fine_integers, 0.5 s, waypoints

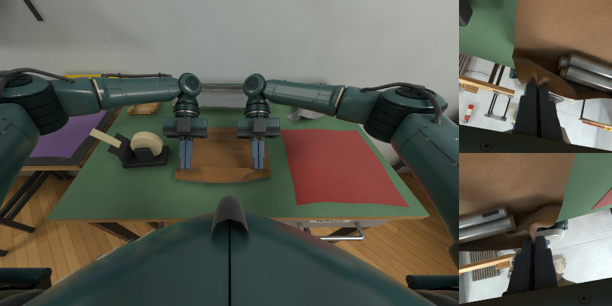R 363 -75 872, -82 -1 -57, -2 -100 4, 2. L 362 116 874, -81 0 -58, 5 -100 -8, 1. Base. Head 0 50. Camera 106 0 1225, 64 0 -77, 0 -100 0
36272,-7543,87233,27649,-541,-14396,232,36245,11564,87360,-27514,-1300,14134,139,0,0,0,9,8719

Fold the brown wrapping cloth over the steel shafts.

37708,-7469,85925,26343,-504,-16623,555,37861,11584,86061,-26131,-1137,16394,248,4,27,-5,29,8717
